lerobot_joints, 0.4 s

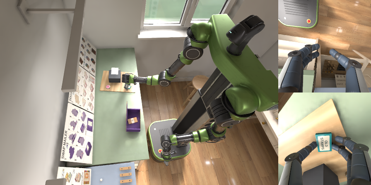R joints 22 10 68 -39 -87 -69, 449 -449 26, 6 -4 -100, 60 80 1, 42, tips 0 -28 145, 12 35 146, -12 25 147. L joints -5 -25 100 -45 -85 -77, 264 294 22, -4 8 -100, -1 100 9, 26, tips 0 22 145, 12 -21 147, -12 -21 146. Torso joints 776. Base. Camera 591 453 1387, -15 -51 -85, -98 18 6
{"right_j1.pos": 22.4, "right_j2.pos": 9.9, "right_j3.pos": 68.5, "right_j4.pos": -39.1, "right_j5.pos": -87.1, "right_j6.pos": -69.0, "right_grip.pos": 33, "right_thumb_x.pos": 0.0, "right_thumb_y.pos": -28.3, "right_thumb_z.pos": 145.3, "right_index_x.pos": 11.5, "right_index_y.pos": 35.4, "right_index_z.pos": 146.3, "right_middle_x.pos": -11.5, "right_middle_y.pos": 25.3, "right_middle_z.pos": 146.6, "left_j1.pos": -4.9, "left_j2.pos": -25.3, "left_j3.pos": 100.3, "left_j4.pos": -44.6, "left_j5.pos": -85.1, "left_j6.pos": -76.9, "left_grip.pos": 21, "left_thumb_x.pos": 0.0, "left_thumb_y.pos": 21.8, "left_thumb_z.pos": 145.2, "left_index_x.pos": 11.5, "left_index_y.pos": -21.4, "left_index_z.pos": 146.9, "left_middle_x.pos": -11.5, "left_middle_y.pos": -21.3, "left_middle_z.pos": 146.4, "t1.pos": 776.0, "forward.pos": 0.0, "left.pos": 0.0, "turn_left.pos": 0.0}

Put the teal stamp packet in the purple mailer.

{"right_j1.pos": 22.4, "right_j2.pos": 9.4, "right_j3.pos": 70.6, "right_j4.pos": -39.2, "right_j5.pos": -88.4, "right_j6.pos": -70.0, "right_grip.pos": 17, "right_thumb_x.pos": 0.0, "right_thumb_y.pos": -18.9, "right_thumb_z.pos": 142.8, "right_index_x.pos": 11.5, "right_index_y.pos": 26.8, "right_index_z.pos": 145.0, "right_middle_x.pos": -11.5, "right_middle_y.pos": 14.9, "right_middle_z.pos": 143.6, "left_j1.pos": -4.9, "left_j2.pos": -25.3, "left_j3.pos": 100.4, "left_j4.pos": -44.6, "left_j5.pos": -85.1, "left_j6.pos": -77.0, "left_grip.pos": 21, "left_thumb_x.pos": 0.0, "left_thumb_y.pos": 21.9, "left_thumb_z.pos": 145.1, "left_index_x.pos": 11.5, "left_index_y.pos": -21.5, "left_index_z.pos": 146.9, "left_middle_x.pos": -11.5, "left_middle_y.pos": -21.6, "left_middle_z.pos": 146.7, "t1.pos": 776.0, "forward.pos": 0.1, "left.pos": 0.0, "turn_left.pos": 0.0}
